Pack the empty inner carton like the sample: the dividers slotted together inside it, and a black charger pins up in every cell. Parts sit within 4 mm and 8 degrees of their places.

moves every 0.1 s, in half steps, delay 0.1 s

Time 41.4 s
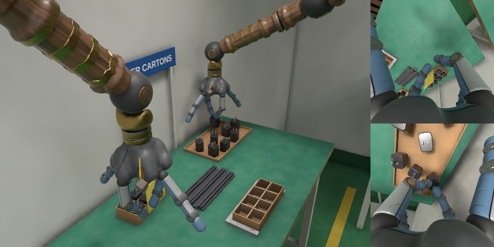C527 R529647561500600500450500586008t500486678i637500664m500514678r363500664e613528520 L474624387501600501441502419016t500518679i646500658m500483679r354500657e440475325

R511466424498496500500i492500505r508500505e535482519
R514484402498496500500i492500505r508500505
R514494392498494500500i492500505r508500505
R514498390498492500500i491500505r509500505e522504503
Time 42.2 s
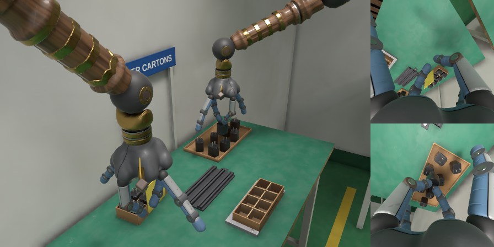C527 R534638523500600500443500582008t500486678i619500676m500514678r382500676e629523526 L474624387501600501441502419016t500518679i646500658m500483679r354500657e440475326

R516500393498488498500
R516498393498488498500e488514492
R516500391500488500500e482512491
R514500390500488500500e478514489
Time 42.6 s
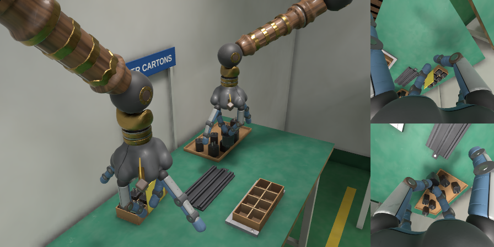C527 R537638499500600500435500576008t500486678i616500676m500514678r384500677e629526525 L474624387501600501441502419016t500518679i646500658m500483679r354500657e440475326

R514498392498488500500e476518487
R516498393498488500500e473520485
R516498393498490500500e469522481
R516500393498490500500e465524479
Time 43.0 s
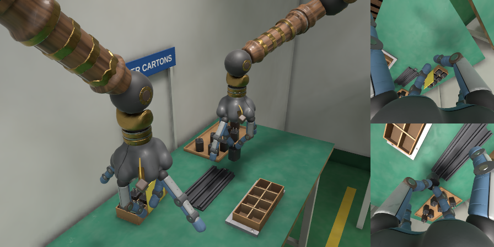C527 R539638475500600500429500570008t500486678i616500676m500514678r384500677e624529522 L474624387501600501441502419016t500518679i646500658m500483679r354500657e440475326

R514500392498488500500e461526475
R514498390500488500500e457528470
R516498393500490500500e455530466
R516500393498492500500e455532464
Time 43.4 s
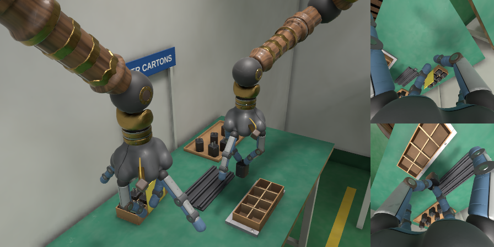C527 R542638451500600500423500564008t500486678i616500676m500514678r384500677e616535517 L474624387501600501441502419016t500518679i646500658m500483679r354500657e440475326

R516500393498494500500e454534458
R516504397500494500500e454536454
R514512404e458538450
R513526426e472534457
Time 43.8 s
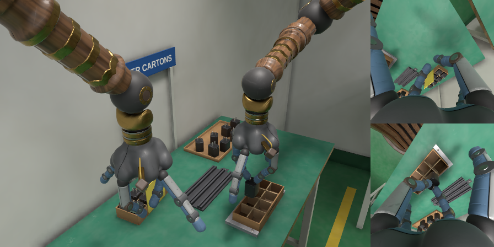C527 R545639428500600500420500560008t500486678i616500676m500514678r384500677e606542508 L474624387501600501441502419016t500518679i646500658m500483679r354500657e440475326

R508540460498498500500
R505536486
R504518498
R504502502500500502500
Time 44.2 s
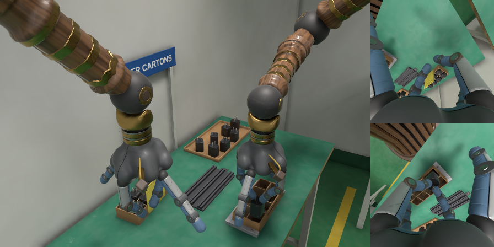C527 R546646417501600500419501559008t500486678i616500676m500514678r384500677e602549501 L474624386501600501441502419016t500518679i646500658m500483679r354500657e440475326

R502498500
hold
R502508500
R502522502
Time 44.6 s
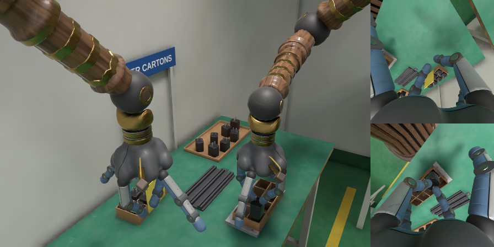C527 R546647417500600500419500559008t500486678i616500676m500514678r384500677e602549501 L475624387501600501441502419016t500518679i646500658m500483679r354500657e440475326

R502532502
R502534500
R504528500e494506492
R504520500
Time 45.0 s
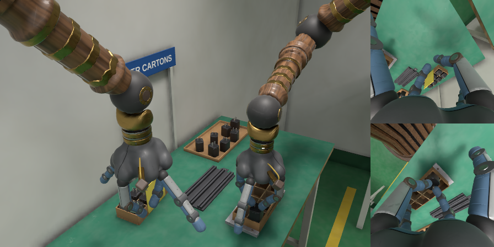C527 R546653418500600500419500559008t500486678i616500676m500514678r384500677e603551499 L474624387501600501441502419016t500518679i646500658m500483679r354500657e440475326

R502512500
hold
hold
hold
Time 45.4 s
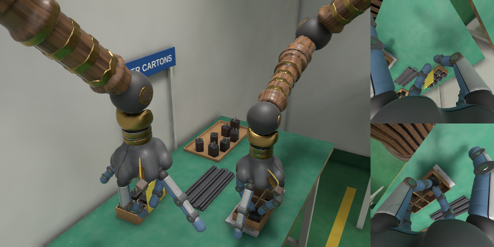C527 R546656418500600500419500559008t500486678i616500676m500514678r384500677e603552498 L474624387501600501441502419016t500518679i646500658m500483679r354500657e440475326

hold
hold
R502500500
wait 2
R502498500
hold
Rt500510495m499486492
R504502500t500503498m500495497
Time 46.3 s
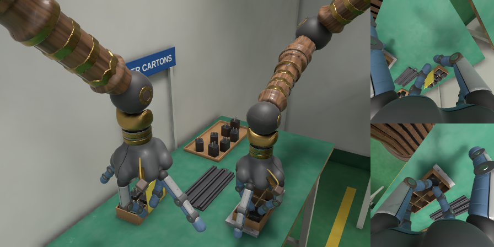C527 R546656418500600500419500559008t500486678i616500676m500514678r384500677e603552498 L474624387501600501441502419016t500518679i646500658m500483679r354500657e440475326

R504504500t500499500m500501500
Rm500501500
Rt500498500m500502500
Rt500498500m500502500
R502494500t500496500i502500499m500504500r498500499
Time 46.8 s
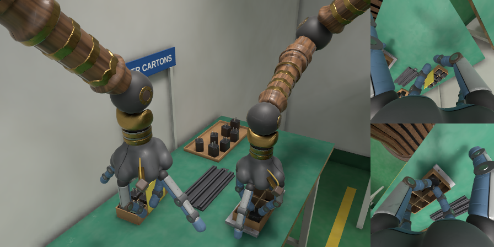C527 R546657418500600500419500559012t500484678i616500676m500516679r384500677e603552498 L474624387501600501441502419016t500518679i646500658m500483679r354500657e440475326

R502472504t500498500m500505500
R500454512i512500494r488500494
R492460542502502500500t500499500i519500489m500502500r481500489
R485476571502504500500i517500490r481500489e513464539
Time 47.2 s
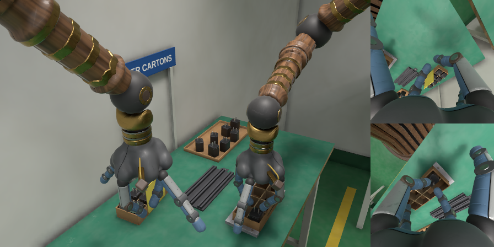C527 R546652419500600500419500559020t500481678i620500675m500520678r380500675e604550500 L474624387501600501441502419016t500518679i646500658m500483679r354500657e440475326

R480490593500504500500i514500491r484500489e520460543
R478498601500504500500i510500493r489500491e527464539
R478500605500506500500i509500493r493500494e527468535
R478498603500508500500r496500496e525472531
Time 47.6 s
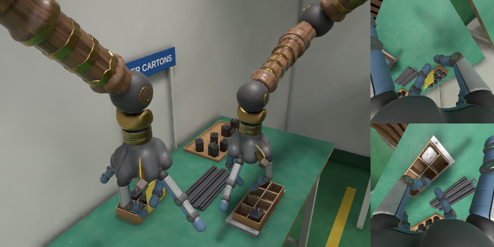C527 R541649438500600500421500561021t500480678i640500662m500521678r358500661e609542509 L474624387501600501441502419016t500518679i646500658m500483679r354500657e440475326

R478498603500508500500e523474527
R478498603500508500500r495500496e519474523
R478498601500508500500i501500499e517478521
R478498603500510500500e513480517
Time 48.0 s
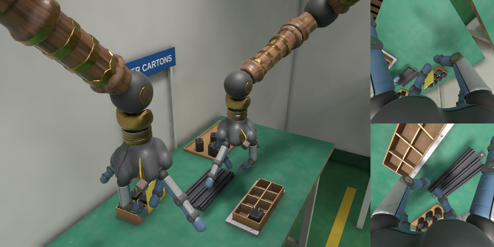C527 R536649461500600500425500566021t500480678i645500658m500521678r358500661e614536515 L474624387501600501441502419016t500518679i646500658m500483679r354500657e440475326

R478498603500510500500e509482514
R478498603502508502500e506482512
R480500603502506502500e502486508
R478498601502506500500e498490504
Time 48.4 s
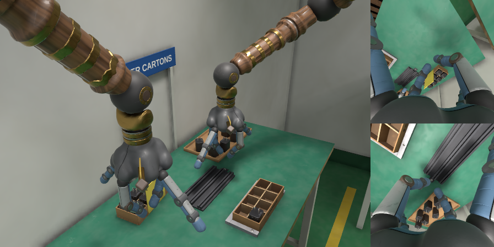C527 R531649484500600500429501571021t500480678i646500658m500521678r354500657e617532519 L474624387501600501441502419016t500518679i646500658m500483679r354500657e440475326

R480500601500506500500e492490504
R480502597500506502500e488492502
R483508581
R490514556
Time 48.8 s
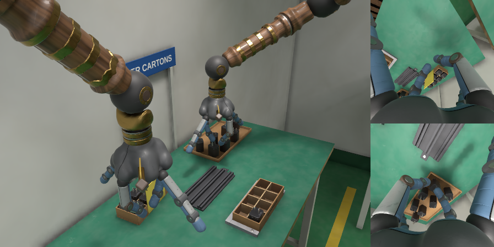C527 R525649507500600499432501574021t500480678i646500657m500521678r354500657e617529520 L474624387501600501441502419016t500518679i646500658m500483679r354500657e440475326

R497510528
hold
R502498498
hold
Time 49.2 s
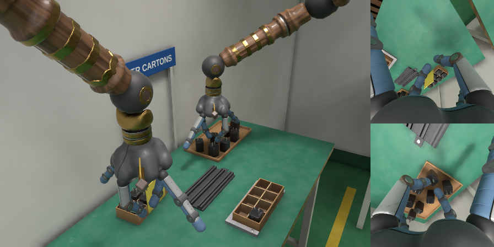C527 R523651514500600499433501574021t500480678i646500657m500521678r354500657e615530519 L474624387501600501441502419016t500518679i646500658m500483679r354500657e440475326

R502500500t500502501m500498501
R504514500502502500500t500504501m500496501
R504526498t500505500m500495500
R504524498t500506500m500494500
